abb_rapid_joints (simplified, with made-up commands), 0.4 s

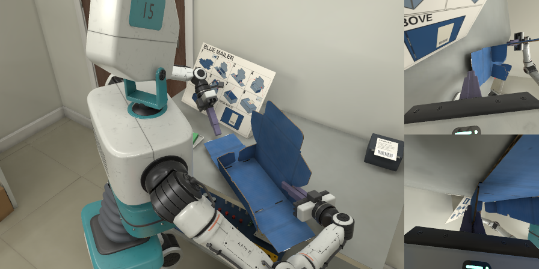R joints 40 39 -47 70 130 -70 88, 506 -91 61, 0 97 -25, -100 0 0, 3. L joints 55 71 -71 82 133 -72 -6, 438 295 44, 0 -77 -64, -1 -64 77, 0. Torso joints 314. Base. Camera -132 -753 951, 34 72 -61, 91 -42 1
T_ROB_R: MoveAbsJ [39.7,38.7,-46.8,70.4,130.1,-69.8,88.0], v10, fine, tool0;
T_ROB_R: g_MoveTo 2.7;
T_ROB_L: MoveAbsJ [54.6,70.7,-70.5,82.3,132.9,-72.0,-5.6], v10, fine, tool0;
T_ROB_L: g_MoveTo 0.0;
Set_torso [313.8];
Set_base [0.0,0.0,0.0];

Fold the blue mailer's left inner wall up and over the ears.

T_ROB_R: MoveAbsJ [39.0,38.5,-45.0,69.6,132.6,-71.5,86.7], v40, fine, tool0;
T_ROB_R: g_MoveTo 3.7;
T_ROB_L: MoveAbsJ [53.8,69.1,-71.6,82.8,132.0,-69.7,-5.3], v60, fine, tool0;
Set_base [0.1,0.0,0.0];
